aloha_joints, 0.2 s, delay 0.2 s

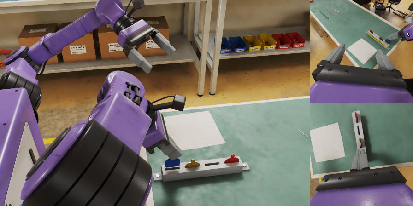R joints 137 -1 70 105 78 80 80, 427 92 83, 52 -2 -85, -3 -100 0, 0. L joints 137 110 71 121 100 79 -59, 440 356 187, 60 -64 -48, -76 -65 -8, 94. Torso joints 627. Camera 309 -398 605, 12 79 -60, 99 -16 -2
[2.389, 1.926, 1.241, 2.110, 1.745, 1.378, -1.033, 1.00, 2.384, -0.015, 1.215, 1.829, 1.356, 1.396, 1.388, 0.00, 0.627]

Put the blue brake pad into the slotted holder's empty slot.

[2.389, 1.926, 1.242, 2.110, 1.745, 1.378, -1.033, 1.00, 2.369, -0.023, 1.203, 1.836, 1.340, 1.381, 1.413, 0.00, 0.627]
